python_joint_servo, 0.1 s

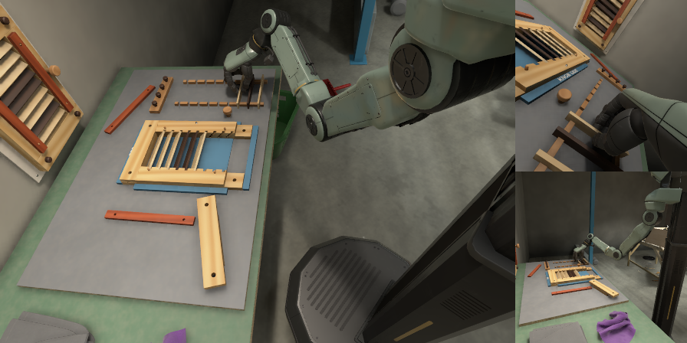R joints 27 31 82 34 -91 -54, 692 -164 41, 4 3 -100, 82 57 5, 2, tips 20 45 149, 31 66 150, 8 66 150, -13 48 77. Torso joints 576. Base. Camera 16 401 746, 44 -38 -81, -74 -66 -10
arm.servo_j([0.465, 0.549, 1.429, 0.601, -1.593, -0.941])
arm.gripper.move(0.002)
arm.move_thumb(0.020, 0.045, 0.149)
arm.move_index(0.031, 0.066, 0.150)
arm.move_middle(0.008, 0.066, 0.150)
arm.move_ring(-0.013, 0.048, 0.077)
torso.move(0.576)
base.move(0.000, 0.000, 0.000)

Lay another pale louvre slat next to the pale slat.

arm.servo_j([0.465, 0.555, 1.442, 0.602, -1.608, -0.931])
arm.gripper.move(0.000)
arm.move_thumb(0.021, 0.056, 0.145)
arm.move_index(0.030, 0.060, 0.148)
arm.move_middle(0.008, 0.063, 0.149)
arm.move_ring(-0.013, 0.048, 0.073)
